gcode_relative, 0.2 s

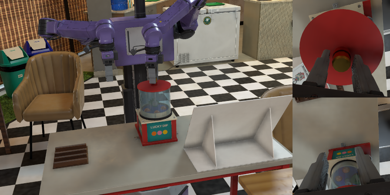R 448 -228 323, 0 -1 -100, -100 1 0, 48. L 461 -27 292, 0 0 -100, -91 42 0, 40. Base. Camera 1896 -327 770, -92 17 -36, 20 98 -5

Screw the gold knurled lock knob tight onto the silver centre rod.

T2 G91 G1 X-0.5 Y0.4 Z-0.7
